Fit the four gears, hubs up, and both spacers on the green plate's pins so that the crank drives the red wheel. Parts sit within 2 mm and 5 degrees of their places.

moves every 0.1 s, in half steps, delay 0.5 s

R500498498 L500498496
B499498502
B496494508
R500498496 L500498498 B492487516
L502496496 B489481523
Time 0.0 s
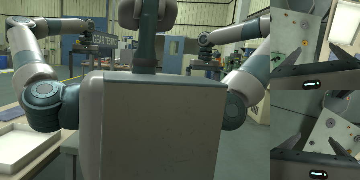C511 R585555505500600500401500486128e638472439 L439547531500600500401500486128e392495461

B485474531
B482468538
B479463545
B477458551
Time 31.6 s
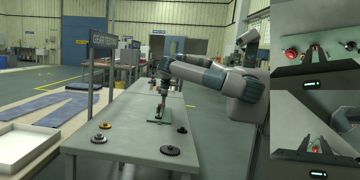C511 R596583677500600499534499406044e671527716 L562615632500600500483500401021e551524551

R501502488 L502486496
R499508476 L502464496
R497516454502502500500 L500438496
R492522428502504500500 L499418494
R490526407500506500500 L488416479e499450476
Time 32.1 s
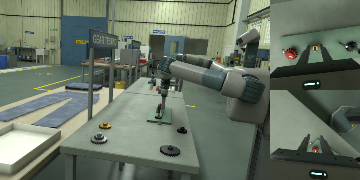C511 R596583677500600499534499406044e671527716 L562615632500600500483500401044e551525551

R488528395500506500500 L471426453
R489526386500508500500e417484481 L447442425
R489524382500508500500e411480476 L431460401
R487522381500510500500 L419474386
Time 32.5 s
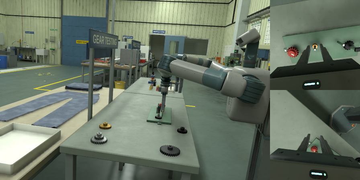C511 R596585672500600500533500406044e668526715 L562608632500600500483500401044e551520550

R487522381498510500500 L416484378500498500500
R489520382498510500500 L414490377
R491518384498510500500 L414496377500498500500e469500383
R491516386500510500500 L412498375e475502382
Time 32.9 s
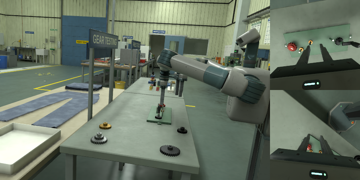C511 R594590655500600501529500404044e655524713 L555598623500600500483500401044e548513540

R490516388500510500500 L414502375500498500500
R490516390500510500500 L412502375
R490514392498512500500 L412506375
R490514394498512500500e406492432 L412506375498498500500
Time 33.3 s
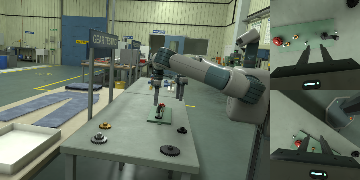C511 R591594637500600500524500403044e639521707 L541596605500600500484500401044e541513520

R491512396498510500500e409492425 L414508375
R491512396498510500500e413492423 L414508375500496500500
R491512396500510500500 L414510375
R491512396500510500500 L412510375e505518419
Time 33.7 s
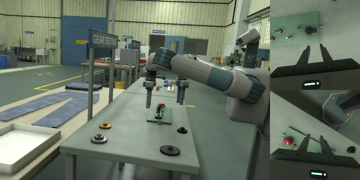C511 R589596620500600501518501402044e622520697 L527597585500600501484501401044e538514501

R491512396500510500500 L414512377498498500500
R491512396498510500500 L412510377
R491512396498510502500 L414510379
R491512396498510502500 L414512377500498502500
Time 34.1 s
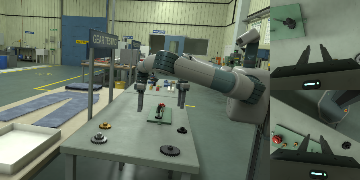C511 R588598606500600500513500401044e611518688 L515598568500600501486501401044e538516489

R490512394498510502500 L414512377500496502500
R490512392498510500500 L414512377e506524459
R490512392500508500500 L414514379e505522469
R490512394500508500500 L417514382
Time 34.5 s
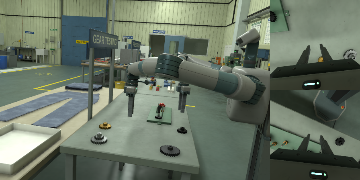C511 R585601587501600501507501400044e595518670 L499600547501600500487500401044e540520472

R491512396 L419514386
R492512406498506500500 L426512395498498502500
R493510420 L433510405
R495508440498504502500 L445510422
